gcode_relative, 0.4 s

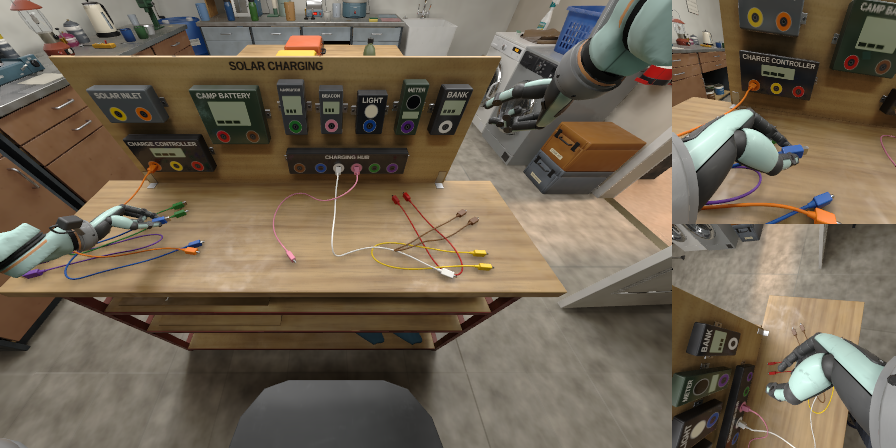R 537 -270 332, 71 54 -45, 0 -64 -77, 11, tips 13 23 104, 13 56 105, 6 36 62. L 501 442 86, 33 -72 -61, -91 -42 0, 0, tips 13 -31 104, 13 -49 105, 6 -37 55. Base. Head 0 42. Camera 142 1 503, 64 0 -76, 0 -100 0

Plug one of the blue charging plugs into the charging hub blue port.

T1 G91 G1 X-0.4 Y-0.2 Z0.1 A0.0 B0.0 C0.0 S10.9
T2 G91 G1 X-1.9 Y3.6 Z30.4
T2 M100 (middle) 0.0 -1.1 -1.4
